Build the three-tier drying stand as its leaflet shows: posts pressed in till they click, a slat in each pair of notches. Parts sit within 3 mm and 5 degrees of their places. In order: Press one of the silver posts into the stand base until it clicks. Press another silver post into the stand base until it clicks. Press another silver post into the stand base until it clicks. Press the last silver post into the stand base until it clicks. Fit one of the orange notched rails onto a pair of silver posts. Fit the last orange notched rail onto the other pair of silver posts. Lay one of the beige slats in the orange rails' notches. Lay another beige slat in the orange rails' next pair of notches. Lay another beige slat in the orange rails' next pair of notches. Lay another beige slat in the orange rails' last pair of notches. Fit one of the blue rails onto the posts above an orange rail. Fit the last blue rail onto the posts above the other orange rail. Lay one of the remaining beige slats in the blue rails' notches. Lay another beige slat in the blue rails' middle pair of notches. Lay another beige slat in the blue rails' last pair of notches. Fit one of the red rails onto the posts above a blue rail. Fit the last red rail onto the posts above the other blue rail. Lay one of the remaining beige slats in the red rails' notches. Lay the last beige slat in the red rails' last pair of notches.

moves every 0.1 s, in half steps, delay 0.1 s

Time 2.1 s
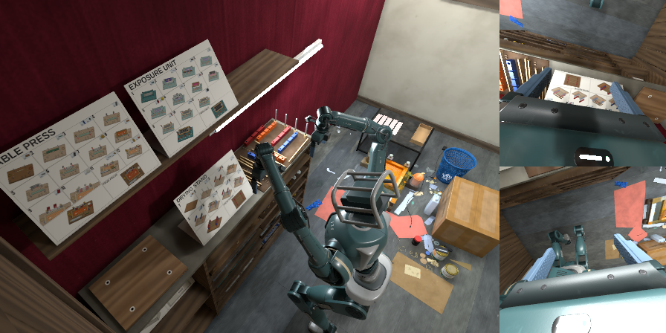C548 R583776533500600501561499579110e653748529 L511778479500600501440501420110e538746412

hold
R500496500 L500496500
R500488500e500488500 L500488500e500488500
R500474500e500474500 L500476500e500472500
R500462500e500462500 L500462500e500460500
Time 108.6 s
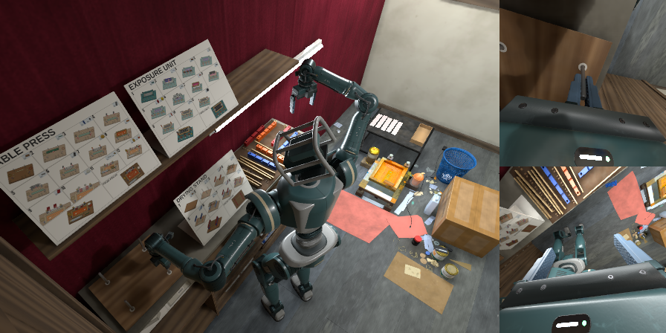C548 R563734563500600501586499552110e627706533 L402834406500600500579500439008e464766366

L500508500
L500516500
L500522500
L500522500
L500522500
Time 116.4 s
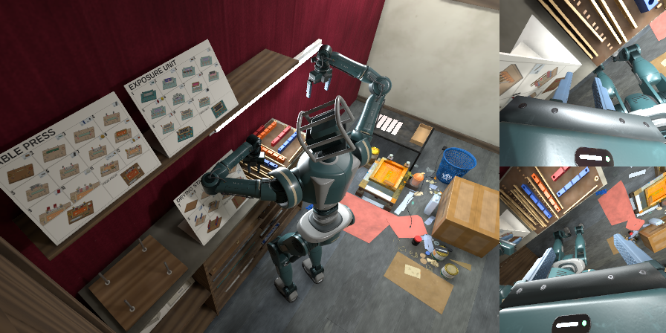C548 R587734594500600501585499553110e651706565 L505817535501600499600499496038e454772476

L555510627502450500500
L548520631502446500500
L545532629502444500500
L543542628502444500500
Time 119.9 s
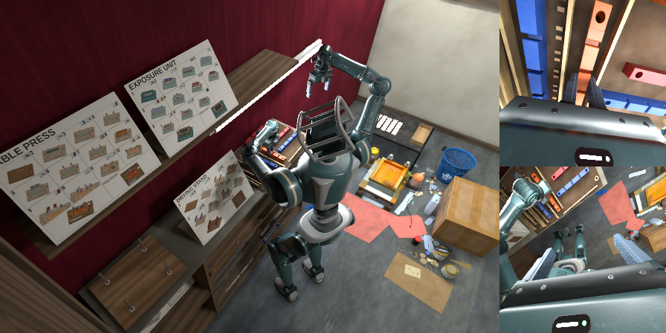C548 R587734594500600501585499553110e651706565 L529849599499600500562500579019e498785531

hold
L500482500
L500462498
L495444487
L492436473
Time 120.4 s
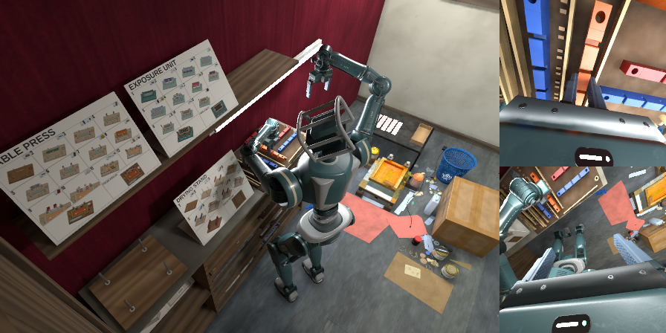C548 R587734594500600501585500553110e651706565 L529844598499600501562500579019e497783531

L487432448
L480428422
L475426401498502500500
L470426388
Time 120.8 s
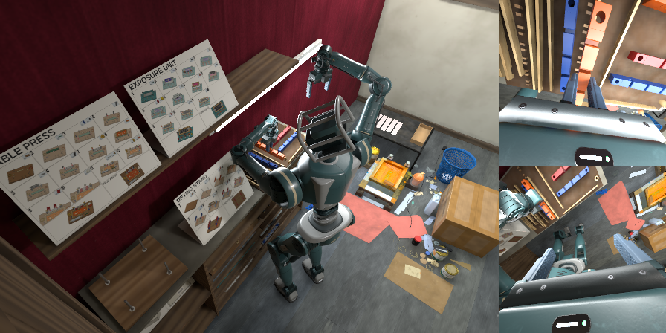C548 R587734594500600501585500553110e651706565 L525829586499600501562499579019e486777525

L471426381
L471426381
Re500498500 L471424381e439458421
L469424382e446442415
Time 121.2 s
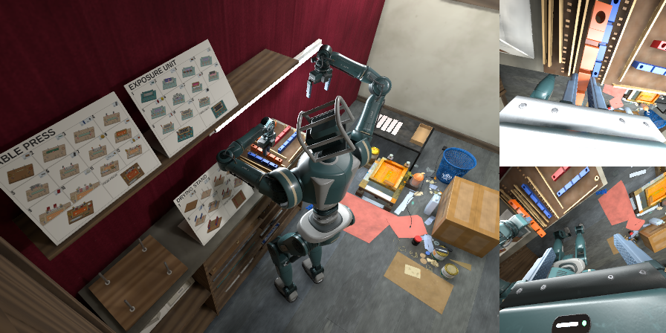C548 R587734594500600500585500553110e651706565 L520813561499600501562500578019e470770510

L469424380498502500500e453444410
L469428380e459446400
L459438380e461454381
L446452378e465474362
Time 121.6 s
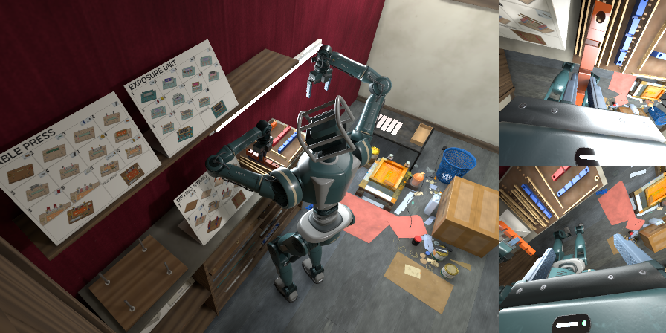C548 R587734594500600500585500553110e651706565 L513798536499600501563499578019e459759491

L432470379e474502348
L425482383498502498500e489520339
L427492395e505526346
L435496411
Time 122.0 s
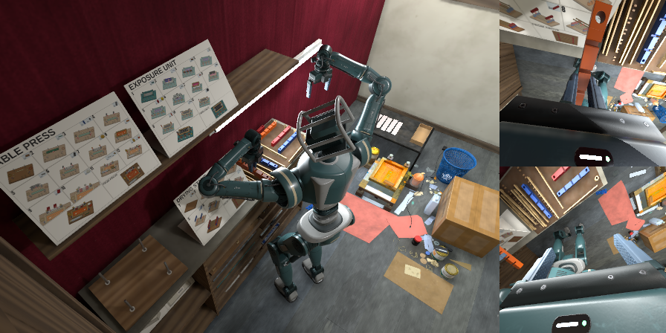C548 R587734594500600500585500553110e651706565 L499792512500600501563499577019e454758460

L452498436
L469500459
L484500483
L493500495498500500500
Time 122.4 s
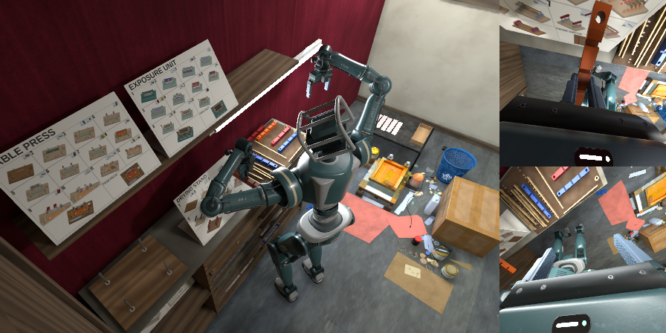C548 R587734594500600501585500553110e651706565 L490792500500600501564500577019e457762438

hold
hold
hold
B499503500
B498507500
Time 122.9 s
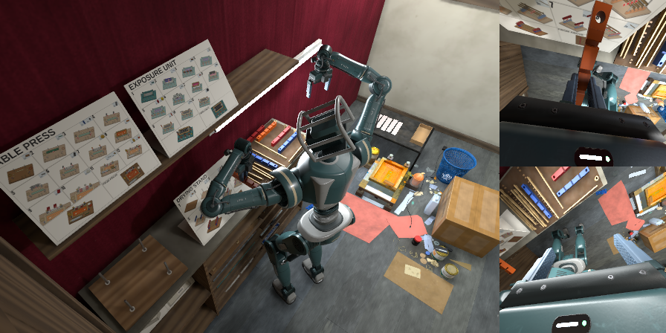C548 R587734594500600501585500553110e651706565 L490792499500600500564500577019e458762437

B496511500
B495515500
B493520500
B492524500
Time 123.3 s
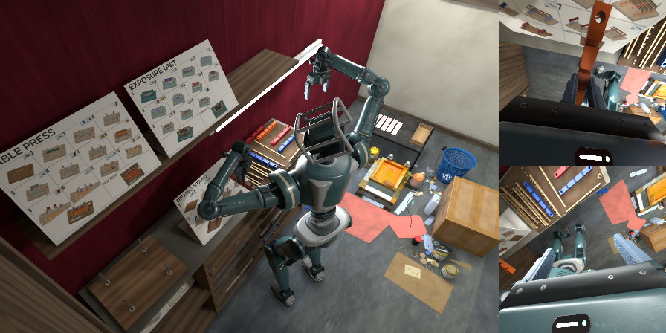C548 R583734590500600501585500553110e648706562 L486792495500600500564500577019e455762434

B490528500
B489531500
B488533500
B488535500
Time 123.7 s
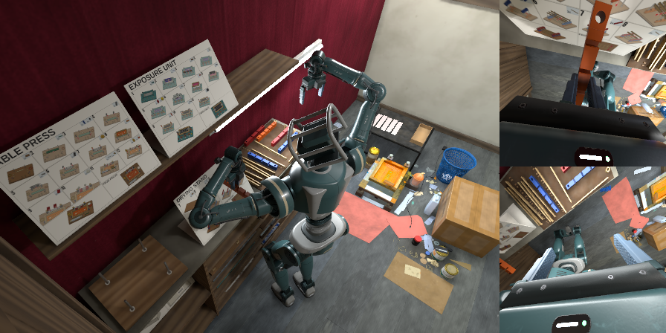C548 R575734579500600501585500553110e640706552 L478792485500600500564500577019e447762424

B488537500
B487538500
B486539500
B486538500
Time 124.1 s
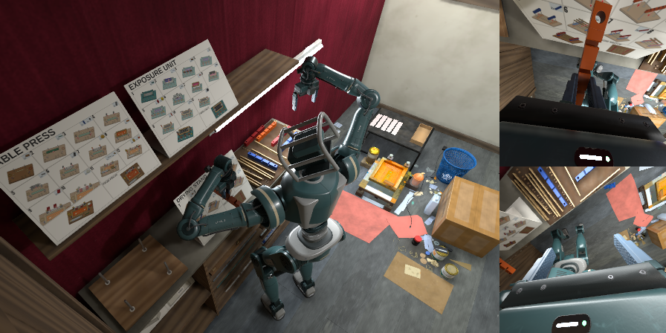C548 R565734567500600501585499553110e630706540 L468792472500600500564500577019e437762411

B487538500
B488537500
B488536500
B488533499
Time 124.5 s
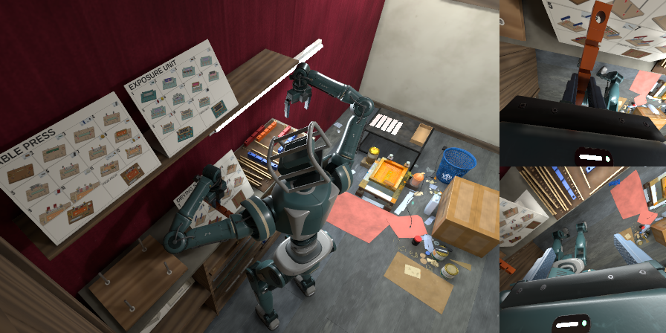C548 R554734553500600501585499553110e620706526 L457792459500600500564500577019e427762398

B489530499
B491527500
B492523501
B493520500
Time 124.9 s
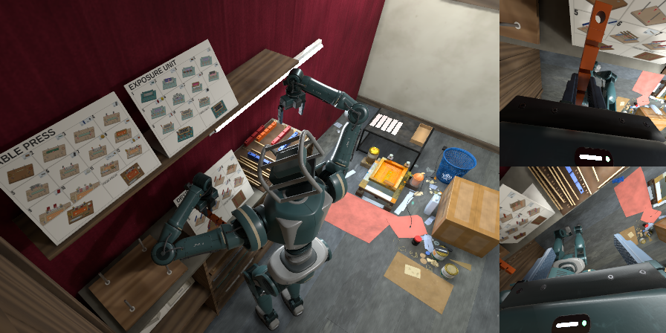C548 R546734543500600501585499553110e611706515 L449792449500600500564500577019e418762387

B495516500
B496511500
B498506500
hold
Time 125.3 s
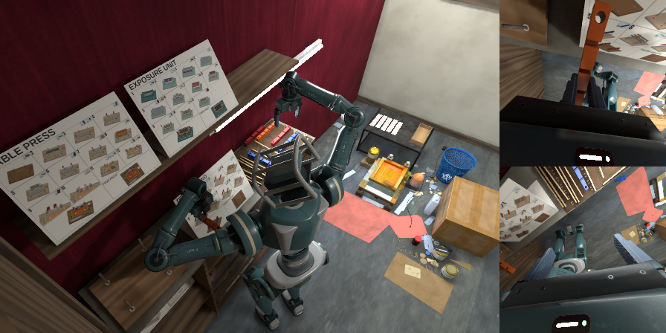C548 R542734538500600501585499553110e607706510 L445792444500600500564500577019e414762381

hold
hold
hold
hold
L491500488
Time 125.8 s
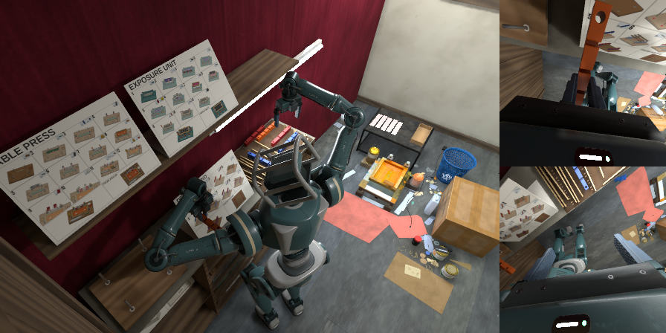C548 R542734538500600501585499553110e606706509 L445792444500600500564500577019e413762381

L478500472
L461500449
L444498428
L427498413
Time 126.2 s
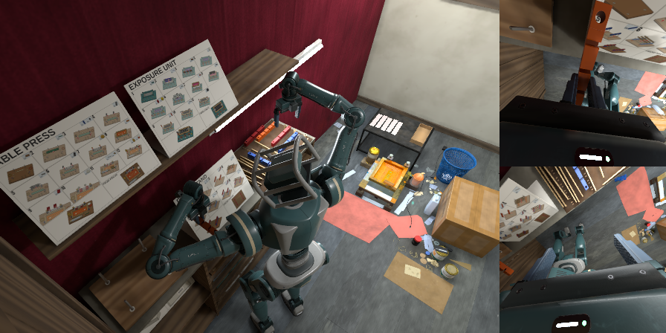C548 R542734538500600501585500553110e606706509 L441792438500600500564500577019e417764373

L415500405
Re500500500 L405502406e581504409
Re500500500 L398502413500500500500e573478430
L389508427e556454456
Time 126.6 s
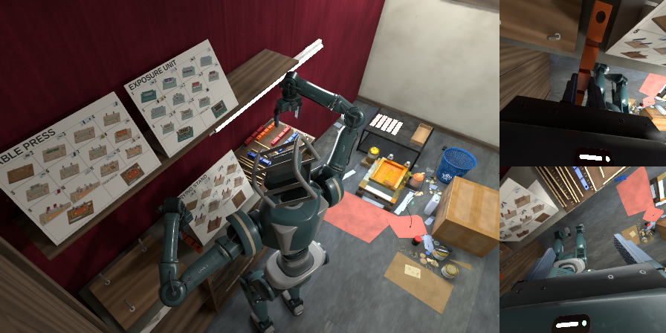C548 R542734538500600501585500553110e606706509 L424792419500600501564499577019e432768351

L381516441e534442479
L379530448e515450495
L380542452e495476507
L382552453e479498517
